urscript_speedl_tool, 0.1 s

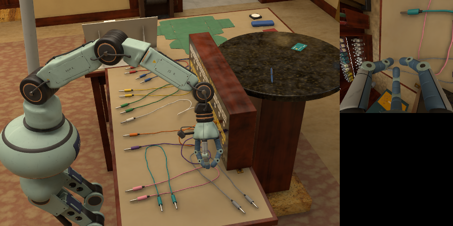R 94 961 1027, 5 85 -52, 23 50 83, 16, tips 0 -16 147, 14 8 147, -14 8 147. Base. Camera 1085, -2 58 81, 100 4 0

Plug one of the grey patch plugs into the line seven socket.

speedl(in_tool([-0.155, 0.015, 0.094, -0.01, -0.71, -1.21]), a=5)
rq_move(227)
set_thumb([0.000, 0.000, 0.000])
set_index([0.000, 0.000, 0.000])
set_middle([0.000, 0.000, 0.000])
set_base([0.000, 0.000, 0.00])
